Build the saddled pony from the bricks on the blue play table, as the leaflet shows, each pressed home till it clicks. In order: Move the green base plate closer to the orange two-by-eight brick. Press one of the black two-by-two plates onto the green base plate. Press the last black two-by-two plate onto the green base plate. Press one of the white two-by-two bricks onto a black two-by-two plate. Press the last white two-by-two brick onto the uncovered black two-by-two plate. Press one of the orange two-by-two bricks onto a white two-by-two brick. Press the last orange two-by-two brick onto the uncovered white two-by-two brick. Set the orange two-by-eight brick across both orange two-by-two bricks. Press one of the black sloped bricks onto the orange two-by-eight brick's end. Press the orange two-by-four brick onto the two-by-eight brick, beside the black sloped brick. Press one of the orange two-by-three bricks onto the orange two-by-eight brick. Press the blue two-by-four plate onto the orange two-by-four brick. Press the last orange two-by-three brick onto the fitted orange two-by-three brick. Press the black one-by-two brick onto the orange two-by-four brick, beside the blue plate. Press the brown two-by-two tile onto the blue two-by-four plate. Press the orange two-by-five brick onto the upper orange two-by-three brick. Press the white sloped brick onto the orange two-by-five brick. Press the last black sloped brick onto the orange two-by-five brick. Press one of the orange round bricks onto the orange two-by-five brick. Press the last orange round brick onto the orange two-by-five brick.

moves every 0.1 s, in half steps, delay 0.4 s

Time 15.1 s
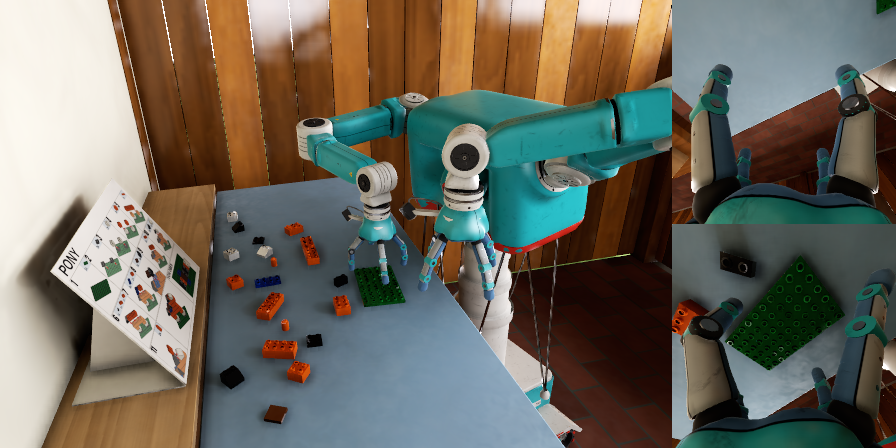C526 R517651503500600500599500512109t500438623i593500611m500561624r405500610e481588566 L546612429500600500454500589126t500573623i573500623m500427623r427500623e615543414

R501522502
R501514502
hold
hold
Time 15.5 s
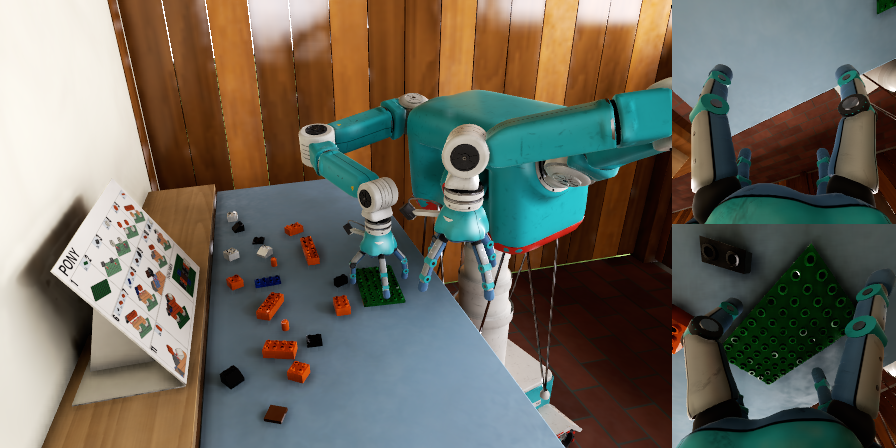C526 R517659502500600500599500512109t500438623i593500611m500561624r405500610e482592565 L546612429500600500454500589126t500573623i573500623m500427623r427500623e615544414

Rt500506500m500496500r498500498
Rt500514500m500488500
hold
Rm500487500
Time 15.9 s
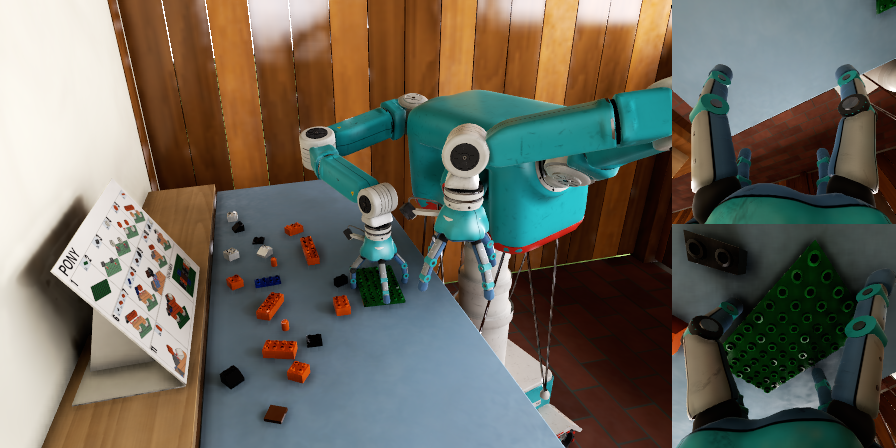C526 R517662502501600500599499512110t500438623i593500611m500561623r405500610e482595565 L546612429500600500454500589126t500573623i573500623m500427623r427500623e615543414

R501502502t500502500m500493500
Rt500502501i502500498m500486501r499500499
Rt500512500i499500501m500472498r502500501
Rt500521498i497500503m500462494r504500503
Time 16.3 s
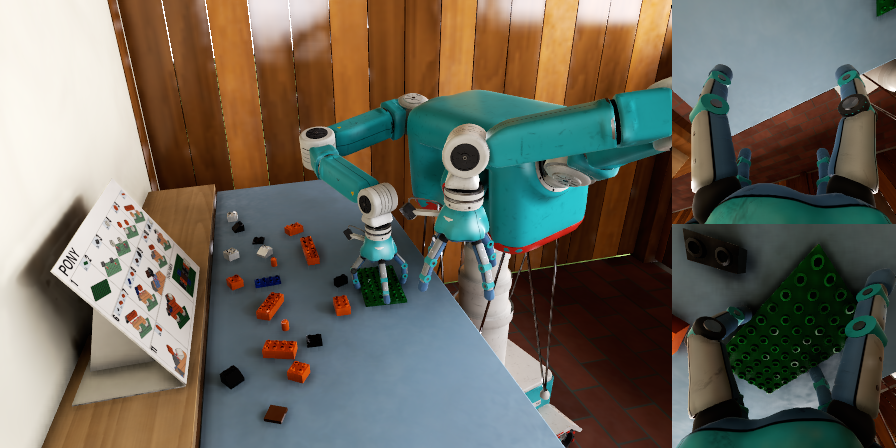C526 R517662502501600500599499512093t500449623i593500611m500555623r406500610e482595565 L546612429500600500454500589126t500573623i573500623m500427623r427500623e615544414

Rt500522498i495500504r505500504
Rt500526495i495500504m500461491r504500503
Ri495500503
Ri496500502r502500501
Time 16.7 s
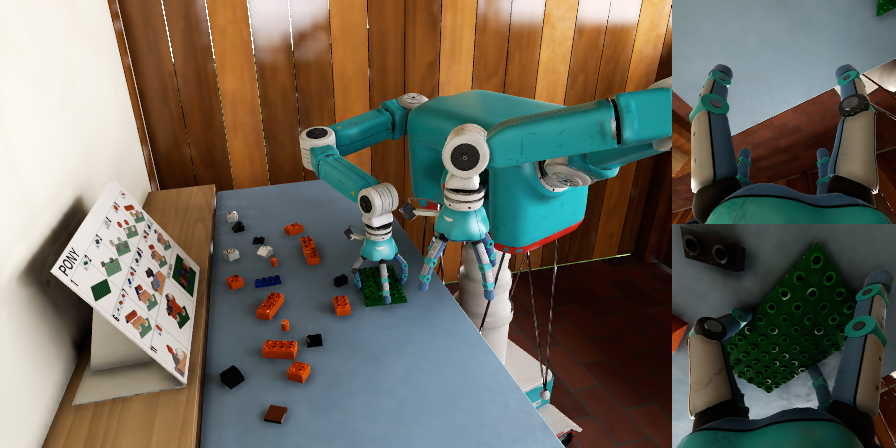C526 R518661502501600500599499512090t500448624i592500612m500552623r408500613e482595565 L546612429500600500454500589126t500573623i573500623m500427623r427500623e615544414

Rt500525496i497500502
R498502501i494500503
R498500501t500519498m500468495
R497496502t500517498i497500501m500470494r496500497
